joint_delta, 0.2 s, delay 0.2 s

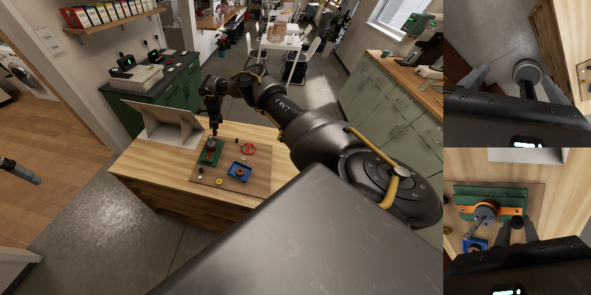R joints 89 24 -122 48 -64 20 -117, 653 -368 117, 0 0 -100, 83 -56 0, 26. L joints 119 36 -113 94 -84 23 144, 548 315 360, 0 0 -100, 0 -100 0, 110. Torso joints 870. Head -35 49. Camera 114 -44 712, 54 -37 -76, -57 -82 0

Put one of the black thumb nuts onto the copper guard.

R470485492465523506494475 L500501500501500500501500
